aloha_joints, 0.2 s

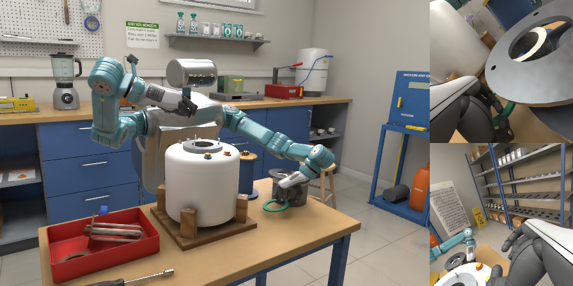R joints 113 29 -21 47 97 -106 20, 628 -226 1106, -41 71 -57, 86 51 0, 16, tips 17 25 106, 17 69 108, 6 44 74. L joints 88 22 -46 51 89 -106 -94, 627 195 737, 0 0 -100, 48 88 0, 2, tips 18 -34 106, 18 -58 108, 6 -45 64. Torso joints 95. Base. Camera 1374 -579 1243, -83 50 -26, 51 86 3
[1.535, 0.388, -0.802, 0.883, 1.552, -1.851, -1.634, 0.02, 0.018, -0.034, 0.106, 0.018, -0.058, 0.108, 0.006, -0.045, 0.064, 1.970, 0.512, -0.373, 0.818, 1.693, -1.856, 0.344, 0.17, 0.017, 0.025, 0.106, 0.017, 0.069, 0.108, 0.006, 0.044, 0.074, 0.095, 0.000, 0.000, 0.000]

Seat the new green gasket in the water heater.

[1.534, 0.451, -0.752, 1.104, 1.615, -1.837, -1.347, 0.00, 0.018, -0.038, 0.104, 0.019, -0.053, 0.105, 0.006, -0.045, 0.064, 1.970, 0.512, -0.373, 0.818, 1.693, -1.857, 0.344, 0.17, 0.017, 0.025, 0.107, 0.017, 0.069, 0.108, 0.006, 0.044, 0.074, 0.095, 0.000, 0.000, 0.000]
